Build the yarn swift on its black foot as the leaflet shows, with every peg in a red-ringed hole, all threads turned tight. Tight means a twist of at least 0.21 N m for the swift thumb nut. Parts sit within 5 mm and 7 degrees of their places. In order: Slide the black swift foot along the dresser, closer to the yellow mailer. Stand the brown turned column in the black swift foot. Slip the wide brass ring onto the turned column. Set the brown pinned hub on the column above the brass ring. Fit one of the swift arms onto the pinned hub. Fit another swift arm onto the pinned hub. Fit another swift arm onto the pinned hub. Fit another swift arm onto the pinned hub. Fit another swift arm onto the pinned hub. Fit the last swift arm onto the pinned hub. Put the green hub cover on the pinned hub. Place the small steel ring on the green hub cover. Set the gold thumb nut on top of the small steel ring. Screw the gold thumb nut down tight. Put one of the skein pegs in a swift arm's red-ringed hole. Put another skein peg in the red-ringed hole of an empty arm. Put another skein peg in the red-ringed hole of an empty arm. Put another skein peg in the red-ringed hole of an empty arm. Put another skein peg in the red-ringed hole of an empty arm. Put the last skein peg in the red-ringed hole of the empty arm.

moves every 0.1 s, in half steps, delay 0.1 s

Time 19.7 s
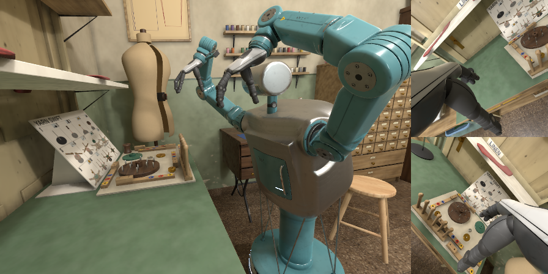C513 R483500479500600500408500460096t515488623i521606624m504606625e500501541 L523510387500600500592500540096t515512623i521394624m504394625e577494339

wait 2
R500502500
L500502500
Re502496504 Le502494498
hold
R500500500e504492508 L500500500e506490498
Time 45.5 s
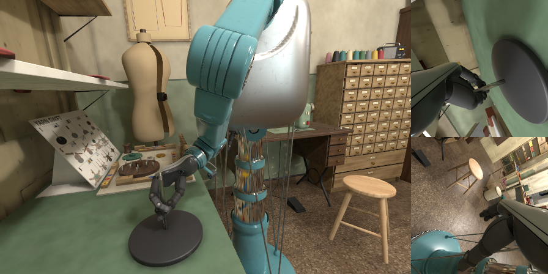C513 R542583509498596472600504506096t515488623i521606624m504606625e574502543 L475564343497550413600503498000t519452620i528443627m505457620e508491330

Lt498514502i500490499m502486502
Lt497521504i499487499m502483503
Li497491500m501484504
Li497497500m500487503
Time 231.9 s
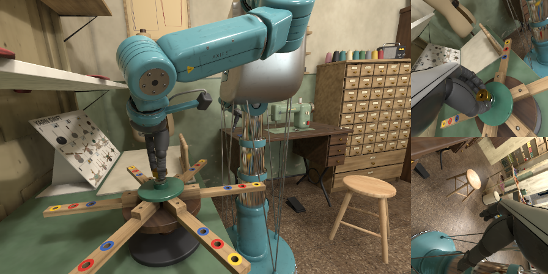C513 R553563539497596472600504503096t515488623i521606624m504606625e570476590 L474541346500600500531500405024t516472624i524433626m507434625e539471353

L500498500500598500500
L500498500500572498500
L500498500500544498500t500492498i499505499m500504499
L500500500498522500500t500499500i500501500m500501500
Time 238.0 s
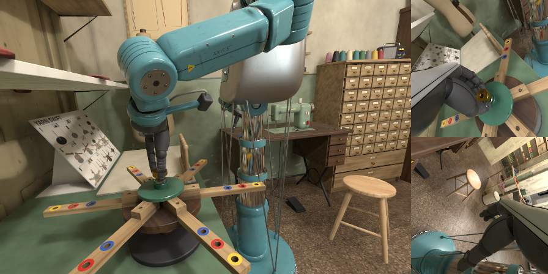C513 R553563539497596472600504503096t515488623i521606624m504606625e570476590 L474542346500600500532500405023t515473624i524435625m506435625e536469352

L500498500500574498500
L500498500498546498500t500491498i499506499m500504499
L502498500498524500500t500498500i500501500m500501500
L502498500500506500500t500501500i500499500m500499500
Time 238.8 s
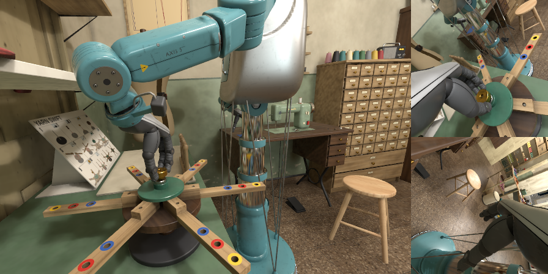C513 R553564539497596472600504503096t515488623i521606624m504606625e570476590 L474542346500600500483500401028t515475624i524433625m506433625e521469356

L502500500500392502500t500505500
L500500500502390502500t500503500e615482476
L500498500502390502500
L500498500500396502500i499499500
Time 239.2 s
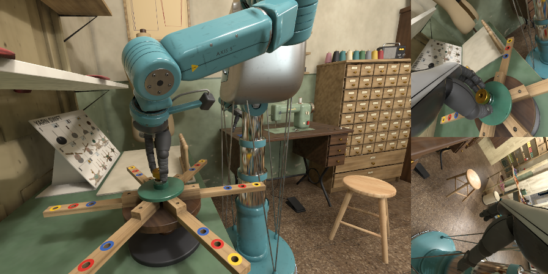C513 R553563539497596472600504503096t515488623i521606624m504606625e570476590 L475542346501600499554499416038t515480624i524427625m506427625e544468350

L500498500500414502500
L498498502500428502500m501499500
L498500502500434502500e530476493
L498500504500436502500e534508511
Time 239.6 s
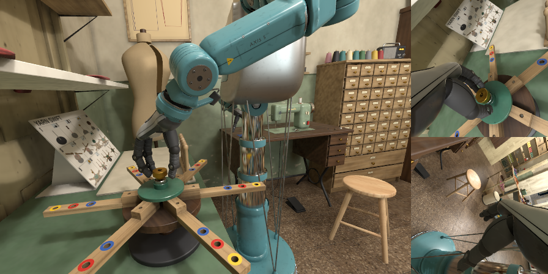C513 R553564539497596472600504503096t515488623i521606624m504606625e570476590 L475542346502600500594498466039t515480624i523426625m506427625e558461347

L500500504500438502500
L500498502500436502500
L498498500500426500500
L498500498498408500500
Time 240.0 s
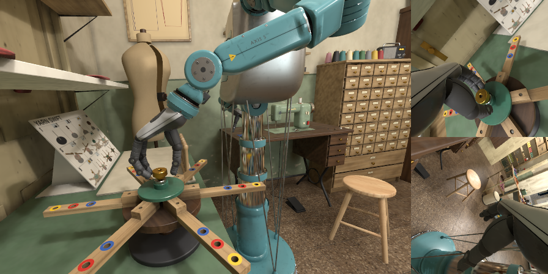C513 R553563539497596472600504503096t515488623i521606624m504606625e570476590 L475542347501600500599499511039t515480624i523426625m507426625e565467353

L498500498498394500500
L498500498498390500500
L498500500498390500500
L498500502498390498500
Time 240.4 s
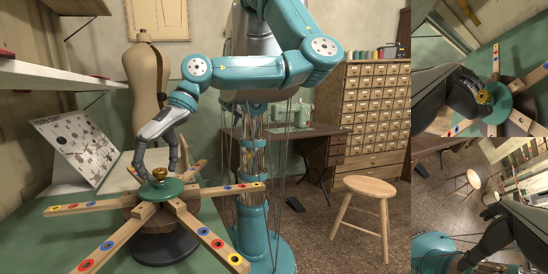C513 R553564539497596472600504503096t515488623i521606624m504606625e570476590 L474542346500600501567499574039t515480624i523426625m507426625e564490375

L498500502498390498500
L498500502498392498500
L498502502500392498500e381508548
L498502502500392498500e383490528
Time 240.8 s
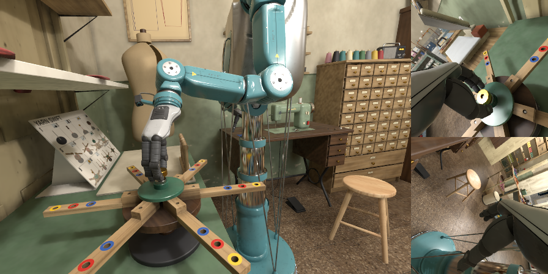C513 R553563539497596472600504503096t515488623i521606624m504606625e570476590 L474541346499600500494500600039t515480624i523426625m507426625e543501393

L498500502500406496500
L498500502500432498500
L498500502500460498500
hold
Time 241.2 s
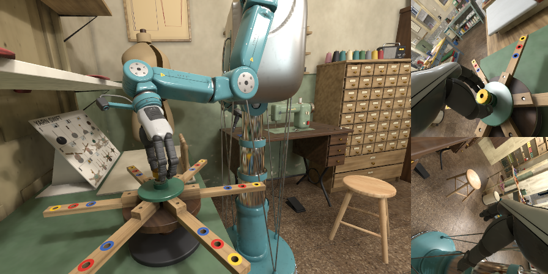C513 R553563539497596472600504503096t515488623i521606624m504606625e570476590 L474542347500600500433500574039t515480624i523426625m507426625e523498398

hold
hold
L500500498500502500500t500495500i500505500m500505500
L500500498500506500500
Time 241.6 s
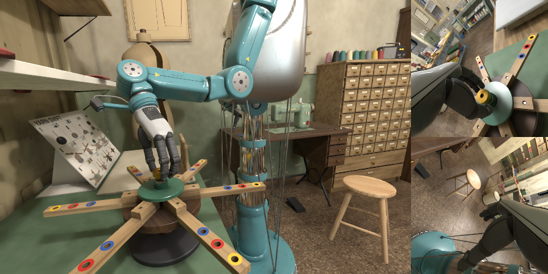C513 R553563539497596472600504503096t515488623i521606624m504606625e570476590 L474542347500600500428500570039t515480624i523426625m507426625e521497398

L500500500500512500500t500495500i500505500m500505500e516504491
L500500500500524500500t500496500i500505500m500506500
L500500498500552500500t500496500i500505500m500506500
L502500500500580500500t500501500i500505500m500506500
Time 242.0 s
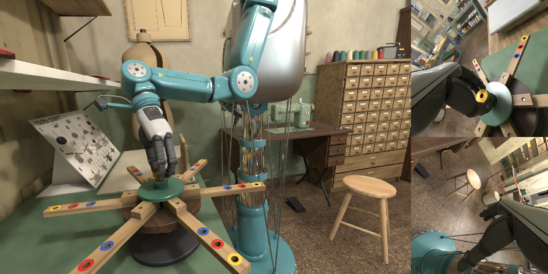C513 R553563539497596472600504503096t515488623i521606624m504606625e570476590 L474542346500600500439500579027t515475624i523433626m507433626e524498397

L502500500500594500500t500499500i500501500m500501500
L502502500502598500500t500493498i500503499m499503498e607498457
L498502502502598502500t500486497i499506498m499505498
L498500502502598502500t500484496i499508498m500506497
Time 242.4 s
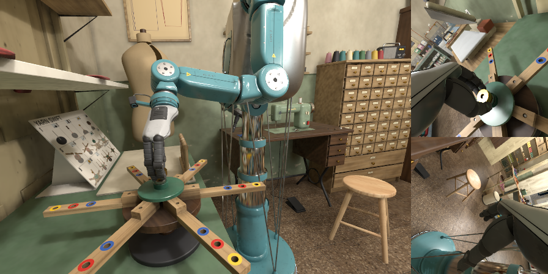C513 R553563539497596472600504503096t515488623i521606624m504606625e570476590 L474542346501600500512500599024t516474624i524434626m506435625e549499388

L500500500502598500500t501485496m500507497e590458429
L500500500500598500500i499509497
L500500500502596502500
L500500502502596502500
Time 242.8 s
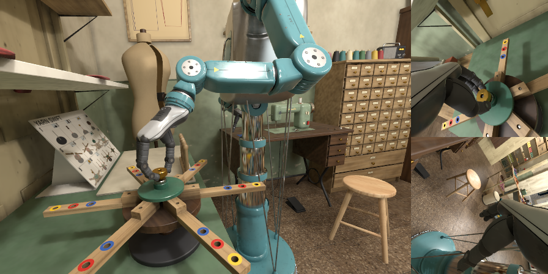C513 R553563539497596472600504503096t515488623i521606624m504606625e570476590 L474542346501600499574500567023t515473624i524434625m506435625e565488372

L500500502502598500500
L500500502502594500500e488374388
L502500502502574500500
L502498500502550500500t502489497i499507498m500505498
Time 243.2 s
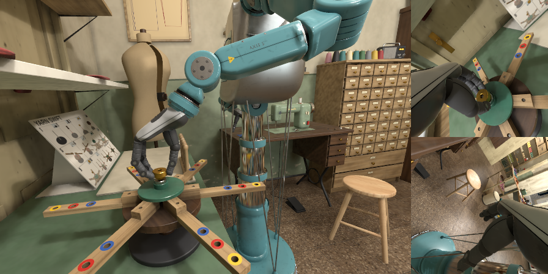C513 R553563539497596472600504503096t515488623i521606624m504606625e570476590 L474542346500600499599500513023t514473624i524434625m506435625e566471355

L502498500502526500500t501496499i500502499m500502499
Lt500501500i500499500m500499500
L502500502500494500500t500501500i500499500m500499500
L500500502500480498500t500502500i500499500m500498500
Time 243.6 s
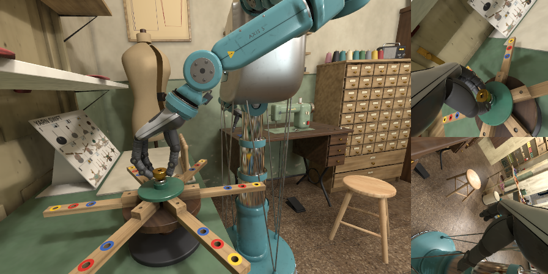C513 R553563539497596472600504503096t515488623i521606624m504606625e570476590 L474542346500600500600500496026t515474624i524432625m506434625e561459347

L500500502500456498500t500502500i500498500m500498500
L500500500500430500500t500506500i500495500m500494500
L500500498500412500500i500495500m500493500
L498500496498402500500
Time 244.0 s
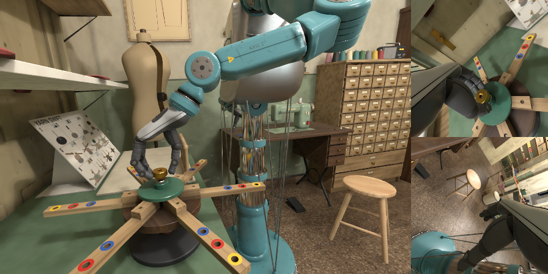C513 R553563539497596472600504503096t515488623i521606624m504606625e570476590 L475542347501600501592499540036t514479624i524428625m506428625e567477361

L498500496498398500500m500498500
L498500498498396500500
L498498500498396500500t501500500
L498498500498396500500
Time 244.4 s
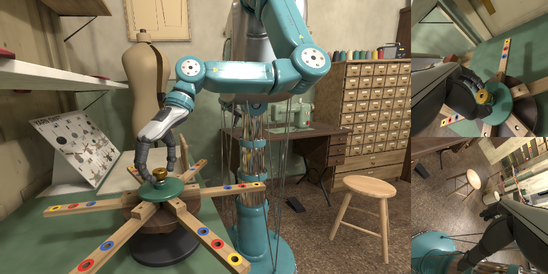C513 R553563539497596472600504503096t515488623i521606624m504606625e570476590 L474542347500600501550499586039t514480624i524427625m506425625e562492377

L500500500498396500500e400534567
L500500500498396498500
L498500500498396498500
L498498502498396498500
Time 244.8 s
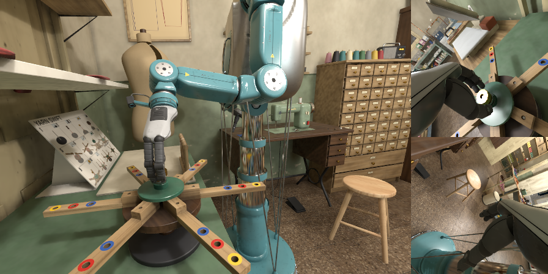C513 R553564539497596472600504503096t515488623i521606624m504606625e570476590 L474542346500600500471499596039t515480624i524427625m506425625e536500394

L500498504498412498500
L500498504500436498500
L500500502500462498500
hold
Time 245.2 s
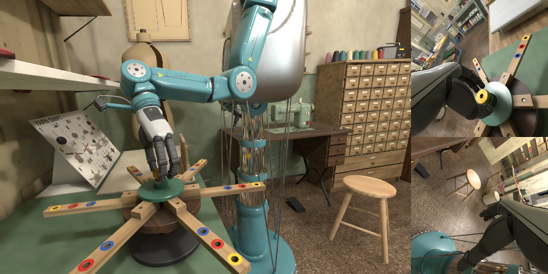C513 R553564539497596472600504503096t515488623i521606624m504606625e570476590 L474542346500600500431500573039t515480624i524427625m506425625e523498397

L500500502500496500500
hold
hold
L500500500498502500500t500497500i500503500m500504500
L500500500498504500500t500496500i500505500m500505500
